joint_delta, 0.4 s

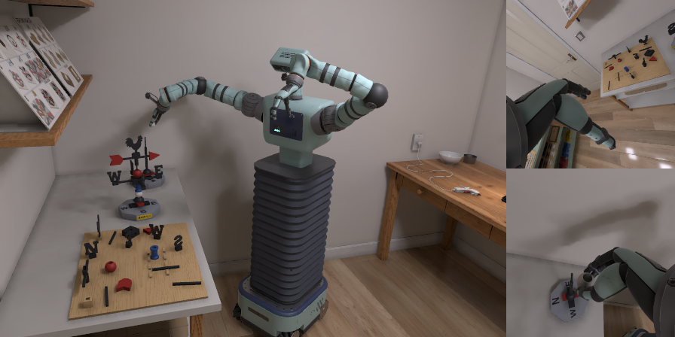R joints 80 95 -74 99 124 -141 -136, 426 -564 334, 39 -33 -86, -78 -62 -12, 25, tips 12 19 104, 18 56 105, 4 56 105. L joints 117 81 -68 116 130 -109 98, 420 198 503, 0 0 -100, -100 0 0, 81, tips 13 10 103, 18 -89 104, 3 -90 105. Torso joints 298. Base. Camera 1588 1004 807, -74 -58 -34, -63 77 4

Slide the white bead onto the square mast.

R466471499373453506444485t501514497i499491498m500495499 L500499500499500500500500 B500500500
